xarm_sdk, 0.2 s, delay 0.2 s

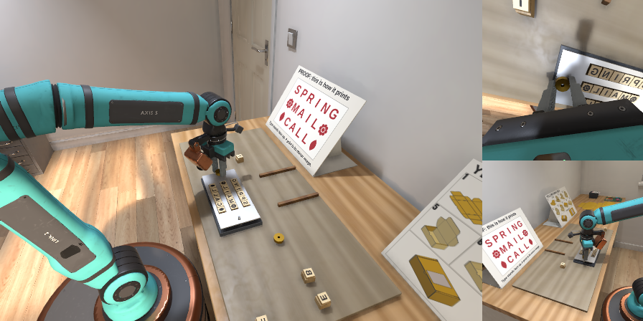R 399 197 878, 0 0 -100, 68 -74 1, 26. Camera 424 -503 1419, 6 81 -58, 100 -9 -2
arm.set_servo_cartesian([399.2, 197.1, 877.9, 179.7, 0.0, 42.5])
arm.set_gripper_position(202)

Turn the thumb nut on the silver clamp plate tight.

arm.set_servo_cartesian([399.5, 196.6, 877.9, 179.7, 0.0, 42.2])
arm.set_gripper_position(318)
